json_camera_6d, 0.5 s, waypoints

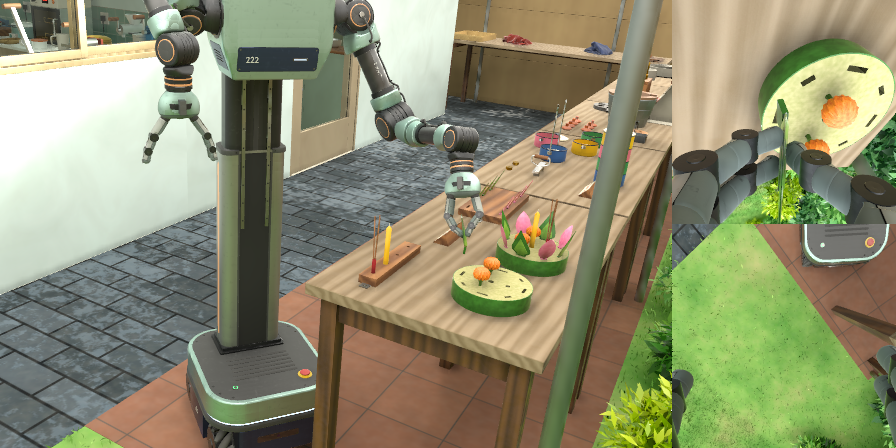R -352 -156 1522, -6 93 37, 91 -10 40, 126, tips 0 -75 146, 12 74 147, -12 74 147. L 324 17 1697, 2 99 -12, 94 -6 -34, 0, tips 0 8 145, 12 -8 147, -12 -8 146. Base. Camera 763, 6 -93 -37
{"right": {"position": [-0.352, -0.156, 1.522], "rotation": [-0.404, -0.364, 0.840, 0.913, -0.099, 0.396], "gripper": 0.126, "thumb": [0.000, -0.075, 0.146], "index": [0.012, 0.074, 0.147], "middle": [-0.012, 0.074, 0.147]}, "left": {"position": [0.324, 0.017, 1.697], "rotation": [0.342, 0.106, 0.934, 0.939, -0.059, -0.338], "gripper": 0.000, "thumb": [0.000, 0.008, 0.145], "index": [0.012, -0.008, 0.147], "middle": [-0.012, -0.008, 0.146]}, "base": [0.000, 0.000, 0.000]}

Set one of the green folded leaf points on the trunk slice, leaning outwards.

{"right": {"position": [-0.352, -0.156, 1.522], "rotation": [-0.404, -0.363, 0.840, 0.913, -0.099, 0.396], "gripper": 0.126, "thumb": [0.000, -0.075, 0.146], "index": [0.012, 0.074, 0.147], "middle": [-0.012, 0.074, 0.147]}, "left": {"position": [0.313, 0.046, 1.662], "rotation": [0.553, 0.194, 0.810, 0.832, -0.091, -0.547], "gripper": 0.000, "thumb": [0.000, 0.002, 0.143], "index": [0.012, -0.004, 0.145], "middle": [-0.012, -0.004, 0.145]}, "base": [0.000, 0.000, 0.000]}
